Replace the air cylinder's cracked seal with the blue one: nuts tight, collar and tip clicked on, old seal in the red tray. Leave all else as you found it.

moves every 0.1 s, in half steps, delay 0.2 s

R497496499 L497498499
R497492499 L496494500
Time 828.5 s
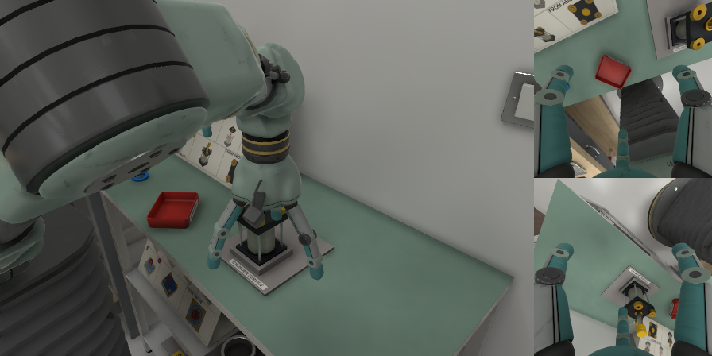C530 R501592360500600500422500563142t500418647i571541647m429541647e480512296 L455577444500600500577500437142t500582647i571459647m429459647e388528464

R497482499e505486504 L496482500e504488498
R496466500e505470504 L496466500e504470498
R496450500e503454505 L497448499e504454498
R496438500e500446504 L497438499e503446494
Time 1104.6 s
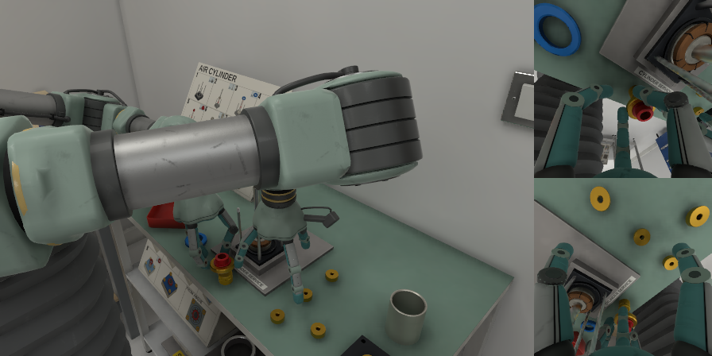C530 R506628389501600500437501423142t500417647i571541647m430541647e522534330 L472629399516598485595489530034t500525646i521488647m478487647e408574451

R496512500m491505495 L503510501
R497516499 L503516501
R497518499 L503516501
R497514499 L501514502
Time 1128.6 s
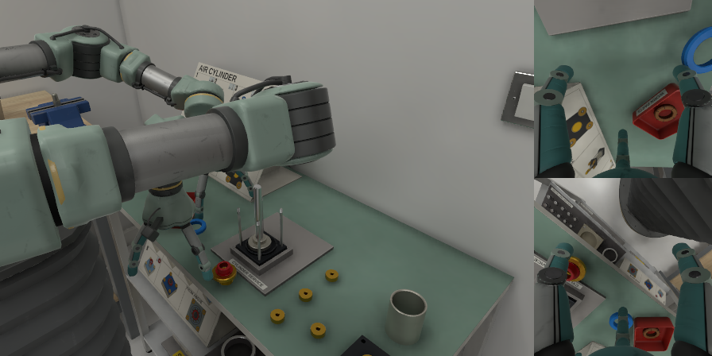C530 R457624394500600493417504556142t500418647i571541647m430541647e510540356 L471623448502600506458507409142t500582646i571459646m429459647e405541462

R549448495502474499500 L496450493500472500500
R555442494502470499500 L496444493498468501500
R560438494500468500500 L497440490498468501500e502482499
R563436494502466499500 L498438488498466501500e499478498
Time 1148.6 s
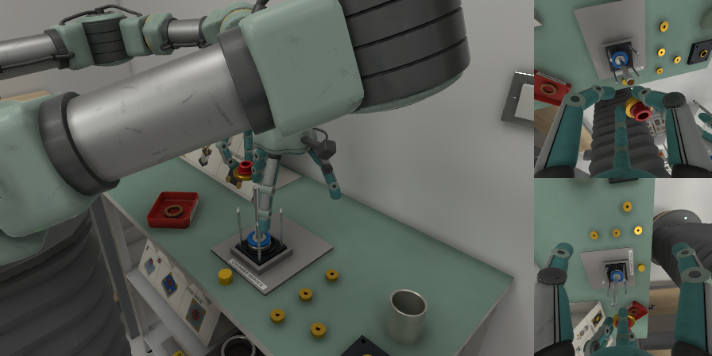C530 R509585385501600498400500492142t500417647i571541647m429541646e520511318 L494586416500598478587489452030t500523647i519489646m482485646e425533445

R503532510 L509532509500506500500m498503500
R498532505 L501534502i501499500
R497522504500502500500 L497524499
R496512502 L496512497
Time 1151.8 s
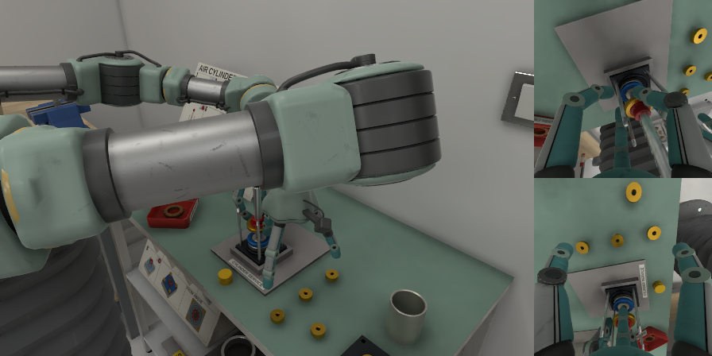C530 R510620387500600498400500498142t500417647i571541647m429541647e523532325 L497622419498598478584490447032t500524646i520488646m481485647e428554440

R499508498m494503497 L499510494m497505500
R501506497 L501506493m497505500
R500504496 L501504493m496506500
R501504497 L501504493
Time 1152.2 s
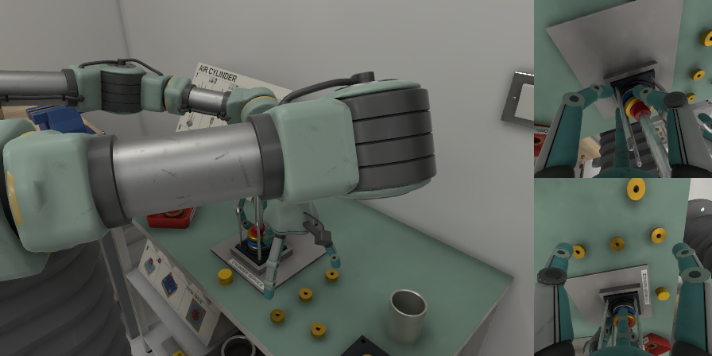C530 R511624386500600499400500498142t500417647i571541647m429541647e523534325 L497625419498598478584490447034t500525646i521487647m480484647e429556438

R499504498 L499504494m496507500
Rm495503496 Lm497508499
hold
Lm497509499
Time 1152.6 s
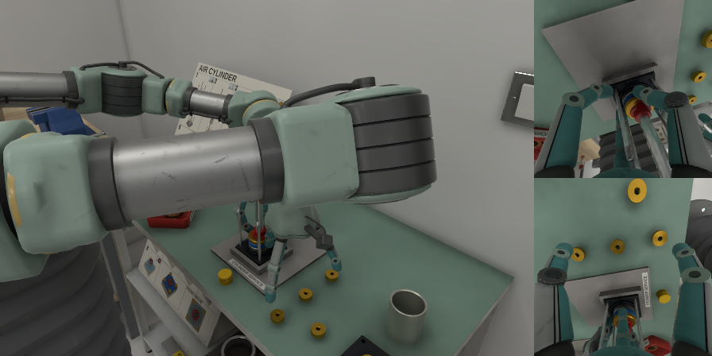C530 R511625386500600499400500498142t500417647i571541647m428541647e523535324 L498627418498598478584490447035t500525646i521487647m479485647e429557438

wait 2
L496498497m497509500
R497498499m495504498
L496498500
R496498497m495504498
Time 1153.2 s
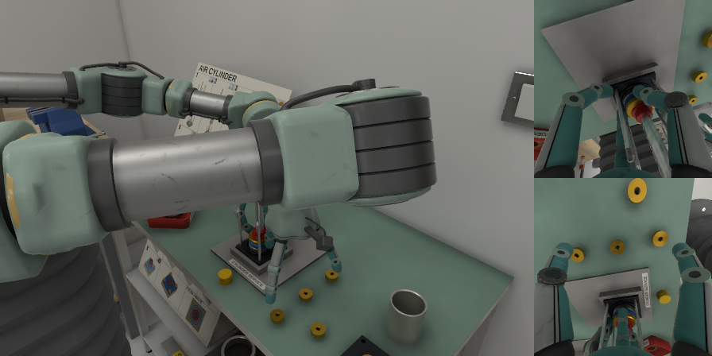C530 R511626386500600499400500498142t500417647i571541647m429540646e523535324 L498627418498598478584490447035t500525646i521487647m478486646e429557438

R494498492 L496498502m498508500
R488496486
R490496485 L496496502
R494496485m497503499 Lm499505499
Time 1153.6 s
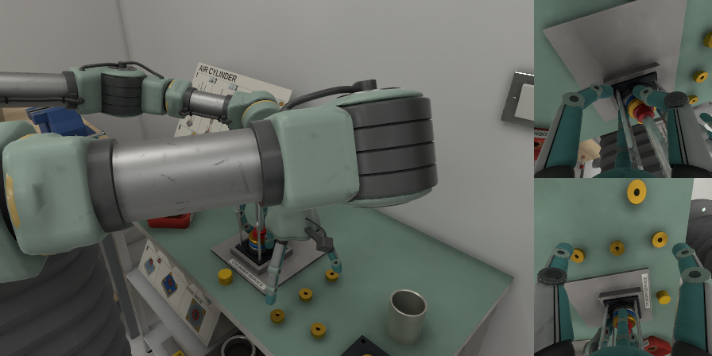C530 R511626385500600499400500499142t500417647i571541647m428541646e523535323 L498627419498598478584490446034t500525646i521487647m477489647e429557438

R501496488 L497496504
R501496488m499501500 L497496506
R501498488m502499501 L497496511
R501498488m504497502 L498496513m499501500
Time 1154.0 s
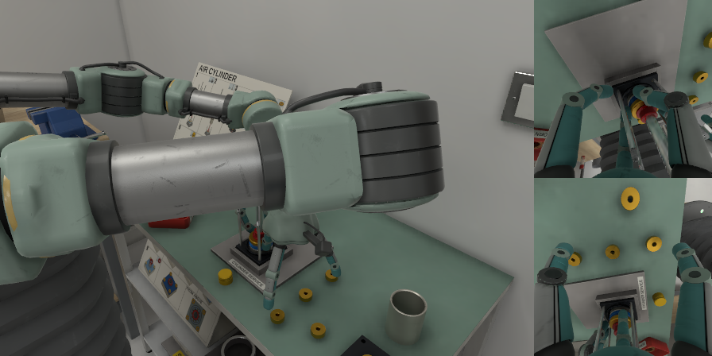C530 R511626382500600499400500498142t500417647i571541647m424544645e524535321 L498627419498598478584489447033t500525646i521487647m477493646e429557438

R500496491 L497496511m501495500
Rm503498501 L497494506m502493501
R496488497 L495488503
R497482499 L496482500
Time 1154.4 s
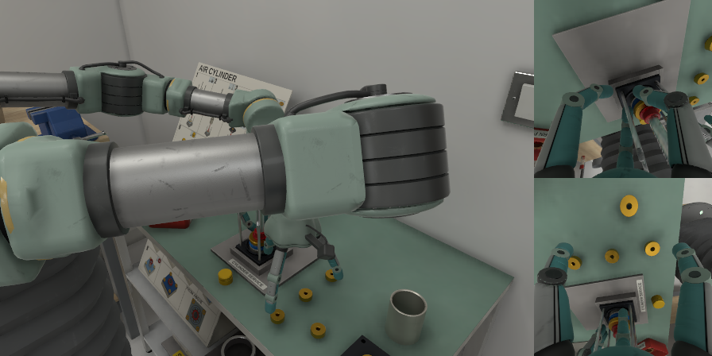C530 R511625381500600499400500498142t500417647i571541647m428542646e524535319 L498627421498598478584489447034t500525646i521487647m477492646e429556438

R496476502 L497478499497500499500
R495476507 L501476497496500500500
R492480511 L503482496493500499500
R492488515 L503488494491500500500
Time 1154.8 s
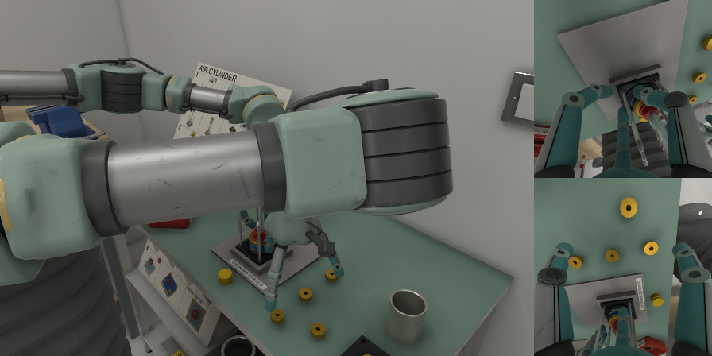C530 R511623381500600499400500498142t500418647i571541647m429541647e524533319 L498624422499597477584489447034t500525646i521487647m478488647e429555439

R490492516 L503494494491502500500
R490494516 L503494494491502500500
R491494514 L502496495491500500500
R494496510 L500496496
